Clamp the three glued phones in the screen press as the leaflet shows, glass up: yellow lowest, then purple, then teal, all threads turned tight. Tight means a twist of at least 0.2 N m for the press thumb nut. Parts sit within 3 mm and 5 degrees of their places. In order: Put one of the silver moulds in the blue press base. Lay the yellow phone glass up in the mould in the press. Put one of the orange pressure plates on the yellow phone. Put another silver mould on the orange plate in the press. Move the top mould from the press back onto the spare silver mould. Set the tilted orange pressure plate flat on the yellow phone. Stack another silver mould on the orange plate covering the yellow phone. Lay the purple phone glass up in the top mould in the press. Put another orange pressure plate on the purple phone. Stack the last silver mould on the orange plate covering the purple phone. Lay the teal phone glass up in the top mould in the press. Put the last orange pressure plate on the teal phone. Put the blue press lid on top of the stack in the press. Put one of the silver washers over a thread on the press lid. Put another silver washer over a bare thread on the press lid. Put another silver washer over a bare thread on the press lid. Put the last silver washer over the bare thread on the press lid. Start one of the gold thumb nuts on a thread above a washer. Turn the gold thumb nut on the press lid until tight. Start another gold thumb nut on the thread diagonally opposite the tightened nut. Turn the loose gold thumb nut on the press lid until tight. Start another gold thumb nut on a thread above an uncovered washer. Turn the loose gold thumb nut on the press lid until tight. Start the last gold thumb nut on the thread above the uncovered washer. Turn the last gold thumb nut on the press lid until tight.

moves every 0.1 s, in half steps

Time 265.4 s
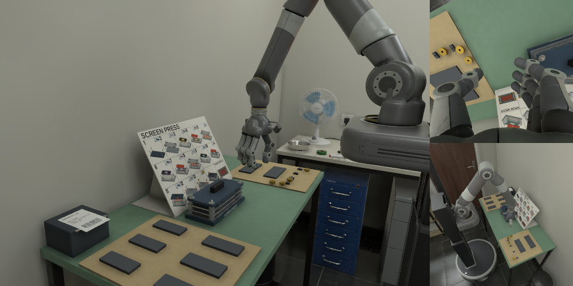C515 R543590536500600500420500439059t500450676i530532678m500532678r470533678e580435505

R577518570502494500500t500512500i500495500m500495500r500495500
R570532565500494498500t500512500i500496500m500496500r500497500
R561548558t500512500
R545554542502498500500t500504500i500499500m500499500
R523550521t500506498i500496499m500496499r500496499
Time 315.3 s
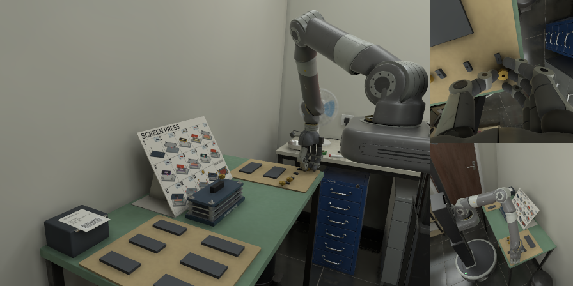C515 R610614593500600500575500567019t500482674i530511675m500524679r470513675e580469538

R500474498t500508498
R500464500t500507498i500500501m500484495
R498448498t500506498m500486496r500501500
R493430493t500506498i500501501m500488497r500501501
R480422477498492500500t500505499i500501501m500489498r500502501
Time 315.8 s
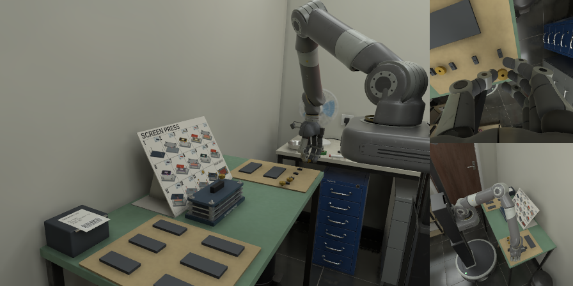C515 R610602592500600501575500567019t500481675i530511676m500523679r470512676e579460532

R461426457498476500500t500504499i500502501m500490497r500502501
R445444439500458498500t500503499
R435468429500444498500t500502499i500502500m500491497r500502500
R428486422498430498500t500501500i500502501m500492498r500503501
R426496422498422500500i500502501
